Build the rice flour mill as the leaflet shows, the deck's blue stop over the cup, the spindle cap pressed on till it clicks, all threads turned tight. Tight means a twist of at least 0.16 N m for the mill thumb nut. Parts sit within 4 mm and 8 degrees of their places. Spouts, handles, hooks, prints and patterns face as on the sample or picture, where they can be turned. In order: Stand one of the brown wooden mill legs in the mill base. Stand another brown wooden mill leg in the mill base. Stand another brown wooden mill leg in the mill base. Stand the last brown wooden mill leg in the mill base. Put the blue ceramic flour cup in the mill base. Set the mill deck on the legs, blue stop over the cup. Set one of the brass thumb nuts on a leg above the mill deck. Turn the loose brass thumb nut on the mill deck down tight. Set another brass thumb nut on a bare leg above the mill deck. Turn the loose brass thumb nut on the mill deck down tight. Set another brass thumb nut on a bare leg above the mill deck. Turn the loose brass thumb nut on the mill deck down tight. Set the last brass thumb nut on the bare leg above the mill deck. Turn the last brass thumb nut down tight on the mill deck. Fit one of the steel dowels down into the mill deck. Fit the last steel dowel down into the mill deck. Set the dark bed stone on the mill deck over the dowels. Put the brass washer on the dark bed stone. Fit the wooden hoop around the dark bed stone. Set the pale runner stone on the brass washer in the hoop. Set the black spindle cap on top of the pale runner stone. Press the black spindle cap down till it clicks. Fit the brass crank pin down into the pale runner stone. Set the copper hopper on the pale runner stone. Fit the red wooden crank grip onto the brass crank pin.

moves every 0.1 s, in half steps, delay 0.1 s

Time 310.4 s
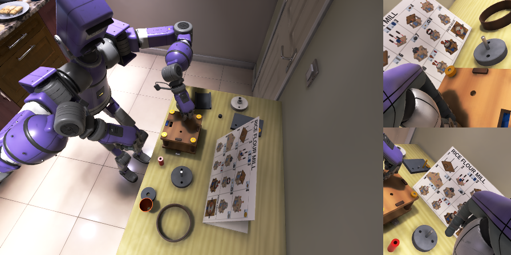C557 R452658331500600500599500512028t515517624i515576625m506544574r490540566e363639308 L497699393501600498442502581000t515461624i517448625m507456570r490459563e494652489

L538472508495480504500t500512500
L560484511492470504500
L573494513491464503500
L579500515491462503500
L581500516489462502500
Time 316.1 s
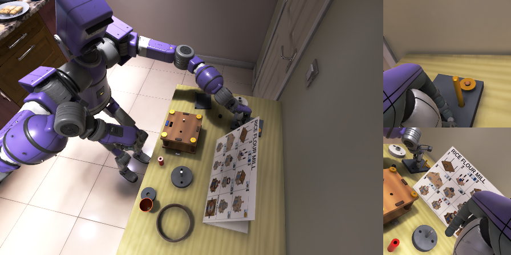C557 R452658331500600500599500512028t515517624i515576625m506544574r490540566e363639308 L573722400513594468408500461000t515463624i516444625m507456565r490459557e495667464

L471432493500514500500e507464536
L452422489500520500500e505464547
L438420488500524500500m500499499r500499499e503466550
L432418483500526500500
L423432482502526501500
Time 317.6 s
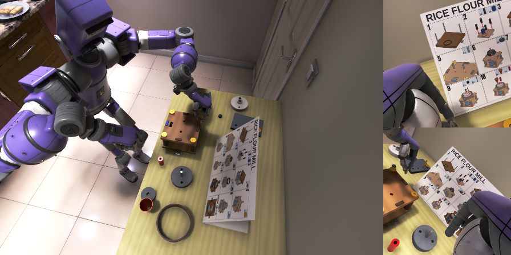C557 R452658331500600500599500512028t515517624i515576625m506544574r490540566e363639308 L512694386494594467402501519000t515463624i516444625m507454563r490457556e495656483

L420512480500520500500
L442516485502514501500
L465522491
L483520496499504502500
hold
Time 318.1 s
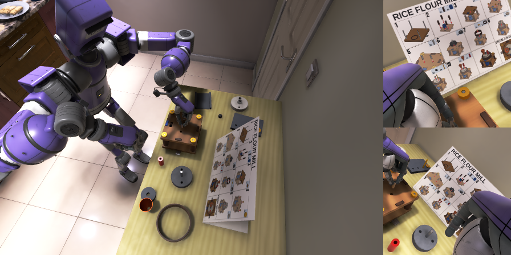C557 R452658331500600500599500512028t515517624i515576625m506544574r490540566e363639308 L493698381489594468406500534000t515463624i516444625m507454563r490457556e496659479

L500502500
hold
hold
L497510491501500498500
L496518485501500496500
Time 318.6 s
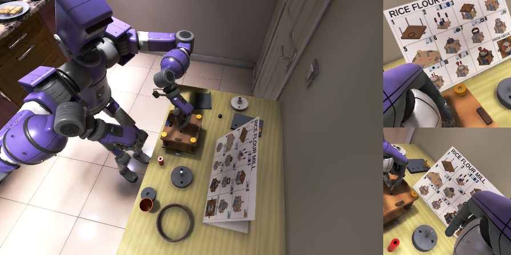C557 R452658331500600500599500512028t515517624i515576625m506544574r490540566e363639308 L493699381488594468406500535000t515463624i516444625m507454563r490457556e496659478

L496518488
L498510496e500500493
L500506500e501496498
L500504500
L500504500
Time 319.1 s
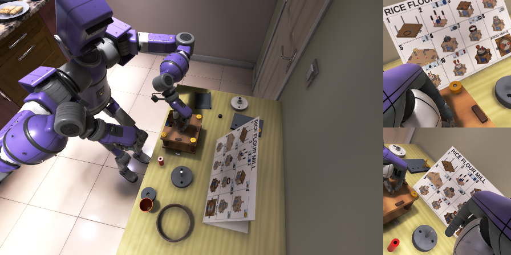C557 R452658331500600500599500512028t515517624i515576625m506544574r490540566e363639308 L492702379490594468406502535000t515463624i516444625m507454563r490457556e496660476

L500504500
hold
hold
L502504501
hold
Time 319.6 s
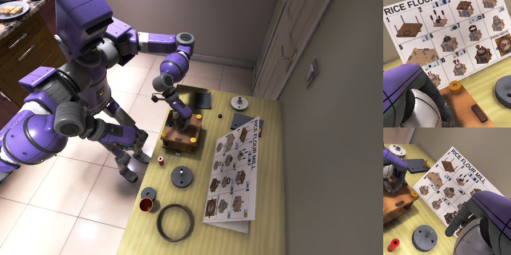C557 R452658331500600500599500512028t515517624i515576625m506544574r490540566e363639308 L492702379490594468406502535000t516463624i516444625m507454563r490457556e496660476

hold
L499504502
L497504501
hold
L499502497
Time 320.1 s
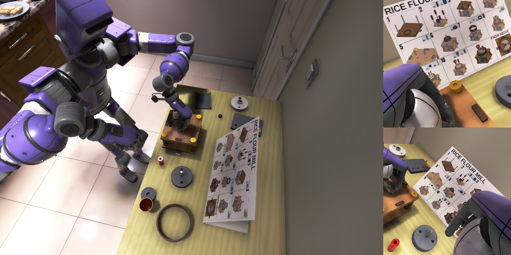C557 R452658331500600500599500512028t515517624i515576625m506544574r490540566e363639308 L492702379490594468406502535000t516463624i516444625m507454563r490457556e496661476

hold
L501504498
hold
hold
L499492502
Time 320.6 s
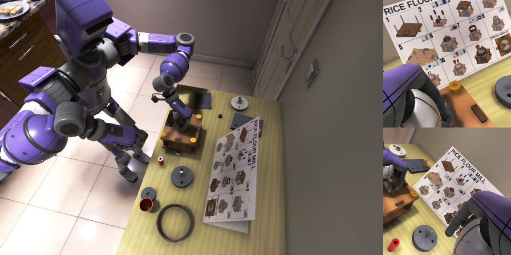C557 R452658331500600500599500512028t515517624i515576625m506544574r490540566e363639308 L492702379490594468406502535000t516463624i516444625m507454563r490457556e496661476

L499484502
L500480500
L500484500
L500490500
hold
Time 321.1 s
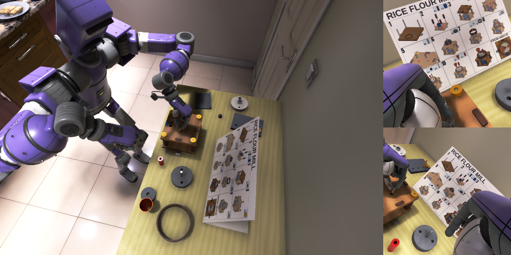C557 R452658331500600500599500512028t515517624i515576625m506544574r490540566e363639308 L492699379490594468406502535000t516463624i516444625m507454563r490457556e496659476

hold
hold
L500510500499500502500
L500518500
L500516500
L500510500
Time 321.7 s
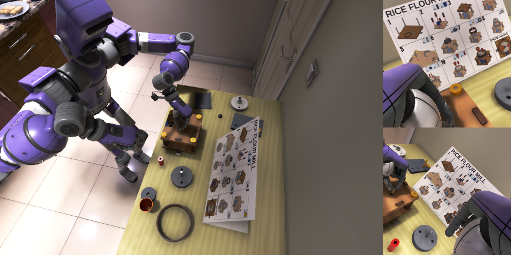C557 R452658331500600500599500512028t515517624i515576625m506544574r490540566e363639308 L492701379489594467406501535000t516463624i516444625m507454563r490457556e496660476

L500506500
L500506500
L500506500
L500506500
hold
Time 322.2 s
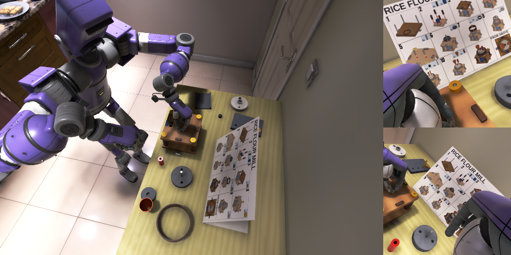C557 R452658331500600500599500512028t515517624i515576625m506544574r490540566e363639308 L492702379489594467406501535000t516463624i516444625m507454563r490457556e496661476

hold
L500498500
L500494500
L502492501
hold
L502500501
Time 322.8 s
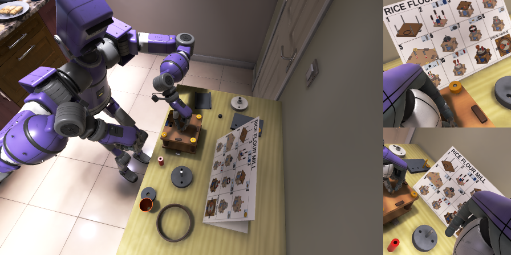C557 R452658331500600500599500512028t515517624i515576625m506544574r490540566e363639308 L492701379489594467406501535000t516463624i516444625m507454563r490457556e496661476

L500504500
L500506500
L500506500
L500506500
hold
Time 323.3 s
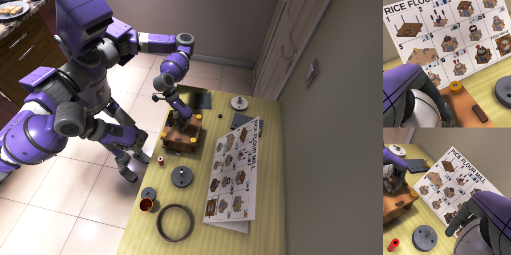C557 R452658331500600500599500512028t515517624i515576625m506544574r490540566e363639308 L492702379489594467406501535000t516463624i516444625m507454563r490457556e496661477

L500504500
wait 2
L500498500e500492500
L500494500e502488501
L500492500
L497494501
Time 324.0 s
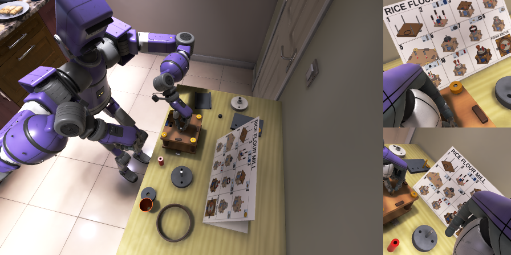C557 R452658331500600500599500512028t515517624i515576625m506544574r490540566e363639308 L492701379489594467406501535000t516463624i516444625m507454563r490457556e496660477

L497498501
L497504501
L500506500
L500506500
L500506500
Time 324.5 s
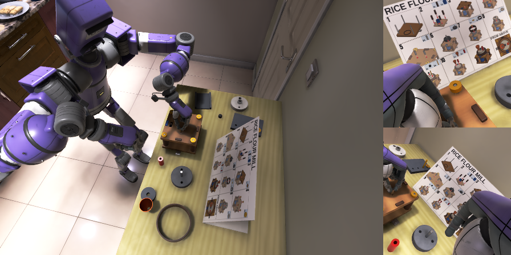C557 R452658331500600500599500512028t515517624i515576625m506544574r490540566e363639308 L492702379489594467406501535000t516463624i516444625m507454563r490457556e496660477

L500504500
hold
L500504500
hold
hold
L502504501
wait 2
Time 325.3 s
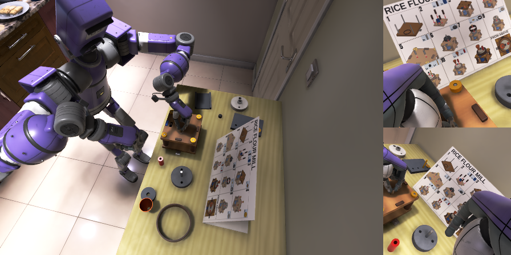C557 R452658331500600500599500512028t515517624i515576625m506544574r490540566e363639308 L492702380489594467406501535000t516463624i516444625m507454563r490457556e496661477

L499504502
L497504501
L497504498
L499502497
hold
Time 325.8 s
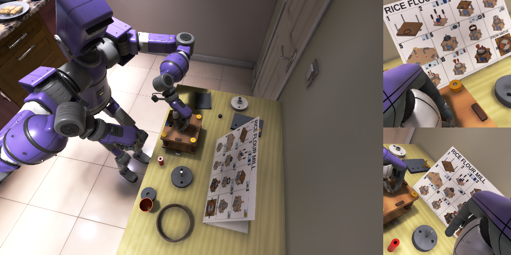C557 R452658331500600500599500512028t515517624i515576625m506544574r490540566e363639308 L492702379489594467406501535000t516463624i516444625m507454563r490457556e496661477

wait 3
Lt501494498i501506498
Lt499500500i500501500
Lt500501500i500499500
Lt500501500i500498500
Lt500502500i500498500
Lt500503500i499497500
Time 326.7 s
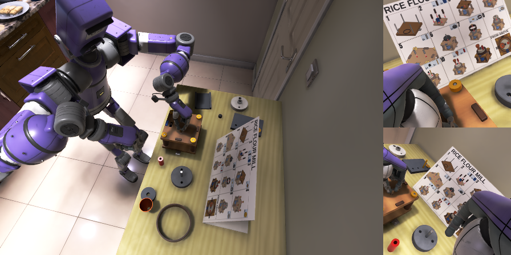C557 R452658331500600500599500512028t515517624i515576625m506544574r490540566e363639308 L492703379489594467406501535002t516465624i516442625m507454563r490457556e496661477

hold
Li500497500m500500503r500502504
Lt500501500i500498500m500502507r500503506
Lt500501500m500503506r500502507
Lm500501506r500501506
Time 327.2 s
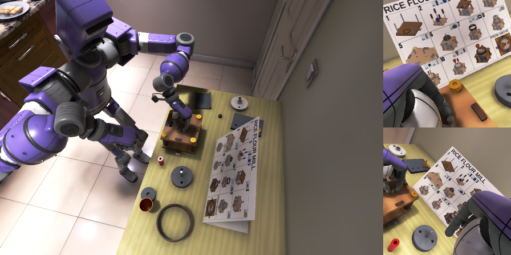C557 R452658331500600500599500512028t515517624i515576625m506544574r490540566e363639308 L492703379489594467406501535006t515468624i516438626m507456568r490460561e496661477

Lm500499504r500500504
Lm500499503
Lm499500502
hold
L500496500m500500501
L500490500
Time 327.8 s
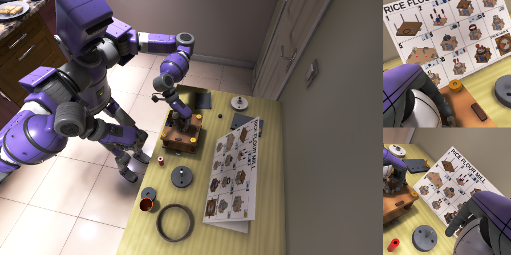C557 R452658331500600500599500512028t515517624i515576625m506544574r490540566e363639308 L492703379489594467406501535006t515468624i516438626m506457574r490460566e496661477

L500484500499500502500
L500482500
L500486500
L500492500
L500498500502500501500
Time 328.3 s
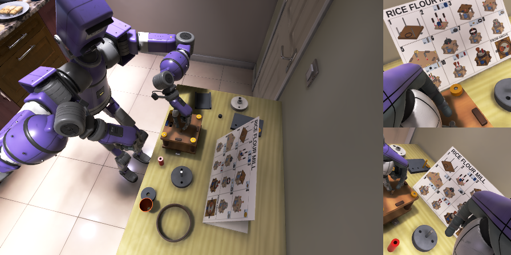C557 R452658331500600500599500512028t515517624i515576625m506544574r490540566e363639308 L492699379489594467406501535006t515468624i516438626m506456574r490460566e496659477

hold
hold
Lt499496500i500505500
hold
Lt500496500i501506500
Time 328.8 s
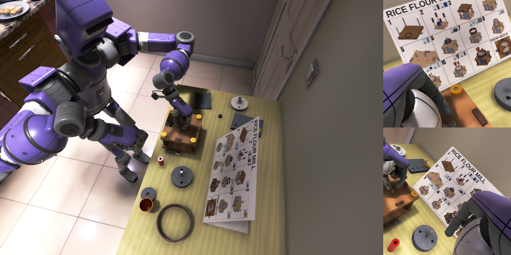C557 R452658331500600500599500512028t515517624i515576625m506544574r490540566e363639308 L492699379488594468406500535002t515466624i516441626m506456574r490460566e496659477

Lt501496500i501506500
Lt500497500i500506500
Lt500497500i500505499
Lt500496500
hold
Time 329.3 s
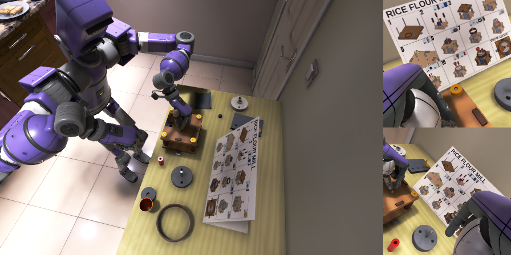C557 R452658331500600500599500512028t515517624i515576625m506544574r490540566e363639308 L492699379488594468406500535000t515462624i517448625m506456574r490460566e496659477

Lt500496500i500501500
Lt500496499i501505499m500500499
Lt500496498i501507498m500500497r500500498
L500502500t500495498r500500497
L498506499m500500497r500500497
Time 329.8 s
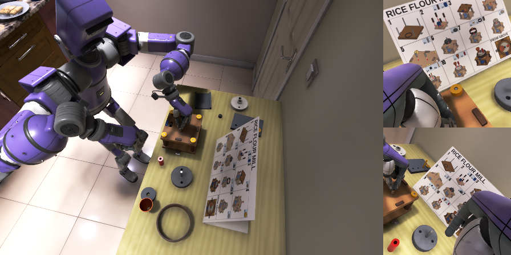C557 R452658331500600500599500512028t515517624i515576625m506544574r490540566e363639308 L492699379488594468406500535000t515460624i517449626m506456572r490460564e496659477

L498512499m500500497r500499498
L500514500t501495499r500499498
L499516502t501492498i501509497
L499520502
L499524502
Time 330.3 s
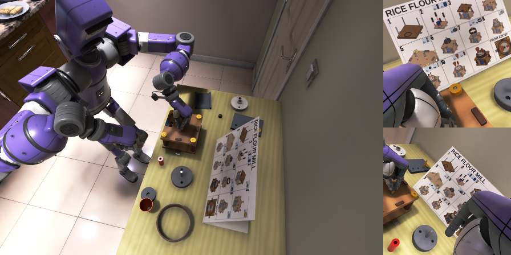C557 R452658331500600500599500512028t515517624i515576625m506544574r490540566e363639308 L492700379489594467406501535000t515460625i517450625m506456569r490459561e496660477

L499524502t501491497
L498528503m500500501
L496530502
L496532502
L496536502
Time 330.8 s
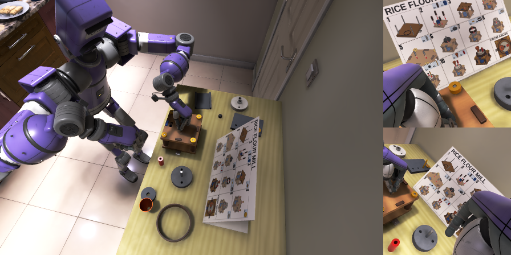C557 R452658331500600500599500512028t515517624i515576625m506544574r490540566e363639308 L492702379489593466406502535000t515461625i517451625m506456569r490459561e496662477

L498536503
L496540502
L496542502e499510497
L503502499500500500500i501506498
hold
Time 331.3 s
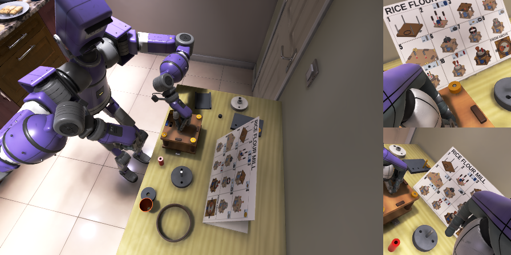C557 R452658331500600500599500512028t515517624i515576625m506544574r490540566e363639308 L492702379490593465406502535000t515462625i517451625m506456570r490459561e496661477

L502504497t500489497i501507497
Lr500500501
hold
Lt501490497
hold
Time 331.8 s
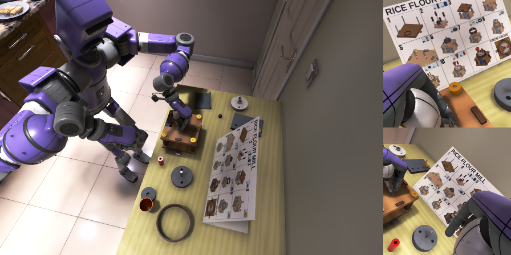C557 R452658331500600500599500512028t515517624i515576625m506544574r490540566e363639308 L492702379490593465406503535000t515460625i517450625m506456570r490459562e496661477

Rt500495501i500507500m500501504r500500501
Rt499483501i501522498m499508520r500499511
Rt500460492i503540489m497541539r497521540
Rt500457484i505538486m494572531r495565545
Rt500469485i505529485m499573510r497584523
Rt500484488m503541496r500561499
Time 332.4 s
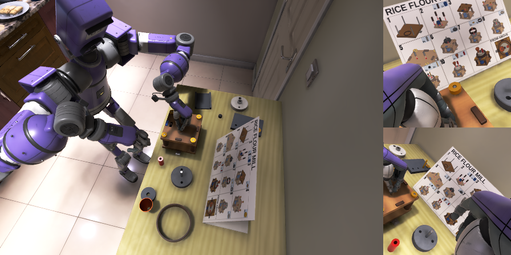C557 R452658331500600500599500512096t515474615i519619614m501600616r486582615e363639308 L492702379490593465406503535000t515460625i517450625m506456570r490459562e496661477

Rm503515495r502525492 Lt501491497
Ri500502498m501507496r501512494
R503502499t500503502i500498502m500501501r501502500 Li502507497
R508510498t500510508i500492507m500493507r500494506 L502494501t501497498i501501499m500500501
R516522498t500512509i500488509m500489509r500488509 L502478501t500509499i499488501m500500503r500501502
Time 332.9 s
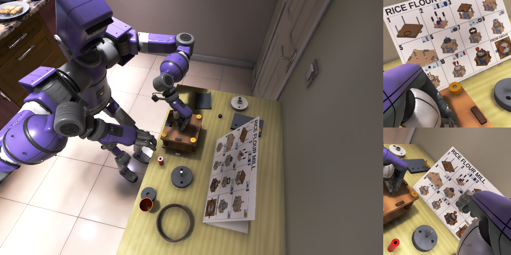C557 R452658331500600500599500512096t515465607i521629608m504628609r487628607e363639308 L492702379490593465406503535000t515460625i517450625m506456570r490459562e496661477

R528538497502500501500t500511508i500487510m500488509r500488509 L505458511504502498500t500518500i498480501m500500504r500501504
R539550500504500501500i500489507m500495503r500495503 L508446524508504498500t500518500i498481500
R552566498t500504502i500495503m500495503r500495503 L515436546512504496500t500511500m500500502
R560578497503502499500t500503502i500497502m500496503 L520436567516504494500t500504500
R564584497504502501500i500501500m500501500e544518498 L522434575518506495500
